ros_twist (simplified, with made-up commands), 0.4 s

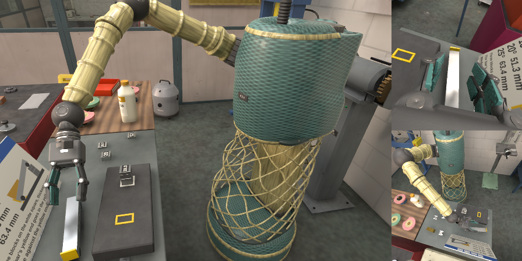R 904 152 116, 24 74 -62, 95 -30 0, 56. Camera 835 693 598, -43 -73 -53, -87 50 2

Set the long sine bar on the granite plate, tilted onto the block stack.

twist: {linear: {x: 0.013, y: 0.004, z: -0.050}, angular: {x: 0.02, y: -0.01, z: 0.32}}
gripper: {position: 0.056}
